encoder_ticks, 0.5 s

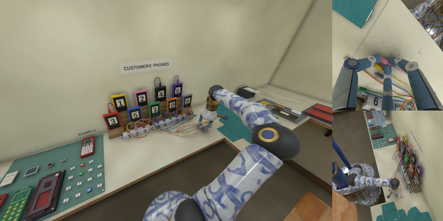R joints -84 -43 -101 88 -40 85 -115, 373 -337 18, -1 5 -100, -16 99 5, 16, tips 0 -26 146, 10 6 148, -10 6 148. Torso joints 294. Base. Head -26 35. Camera 19 112 516, 74 -36 -57, -44 -90 0
1096,1555,902,3047,1593,3021,736,16,0,-26,146,10,6,148,-10,6,148,294,0,0,2048,1751,2444

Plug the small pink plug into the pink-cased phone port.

1095,1552,900,3046,1593,3022,735,0,0,-19,144,0,0,142,1,0,142,294,0,0,2048,1751,2444
